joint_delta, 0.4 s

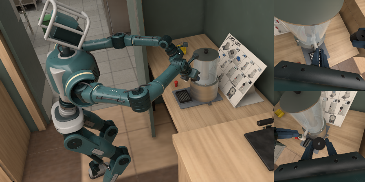R joints 107 55 -106 90 -87 48 11, 620 -269 252, 59 28 -76, 42 -91 -1, 39. L joints 90 -11 -82 39 79 -62 8, 644 -145 221, 41 -38 -83, -68 -73 -1, 4. Torso joints 349. Base. Camera 6 -1206 1080, 22 75 -63, 92 -37 -12

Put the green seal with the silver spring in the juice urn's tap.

R500500500500500500500461 L490502497504493508503496
